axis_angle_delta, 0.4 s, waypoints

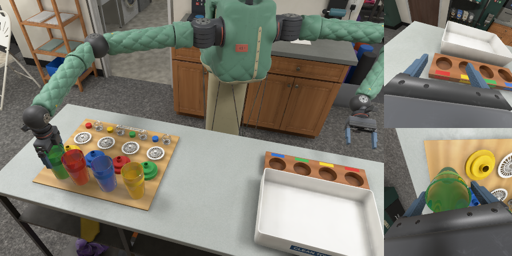R 592 -973 132, 0 0 -100, -97 22 0, 105. L 766 317 153, 85 -39 -34, -42 -91 0, 92. Base. Camera 1441 -554 987, -73 14 -67, 18 98 1

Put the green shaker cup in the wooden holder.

right position: 0.0 0.0 0.2; rotation: 0.45 -0.42 0.79 0.9; gripper: 7.8
left position: 0.1 0.0 -0.1; rotation: -0.26 0.96 0.08 0.1
base: 0.0 0.0 0.0
